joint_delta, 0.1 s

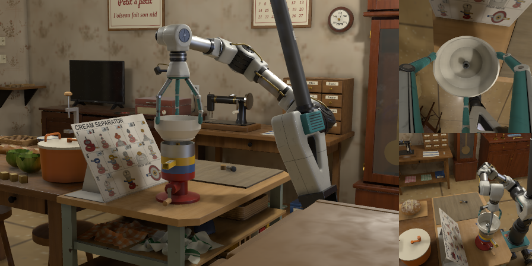R joints 144 1 -92 72 -54 100 5, 483 163 287, -1 -1 -100, -38 -93 1, 156, tips 0 -84 200, 76 44 199, -69 42 201. Torso joints 145. Base. Camera -629 1770 526, 53 -83 -14, -84 -54 1

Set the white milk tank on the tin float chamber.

R498502500508496492504485t502523504i468477505m526484503 B500500500
